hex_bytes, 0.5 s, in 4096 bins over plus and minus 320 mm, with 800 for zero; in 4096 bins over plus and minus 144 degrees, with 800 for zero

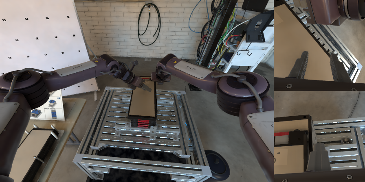R 148 491 637, 6 79 61, 100 0 -9, 0. L 58 457 518, 72 68 10, 51 -42 -75, 41. Base. Camera 721, 0 67 74, 100 0 0

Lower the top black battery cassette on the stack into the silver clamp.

6DB7F06188737A67DFA2E7488047108787C977CA05800800800
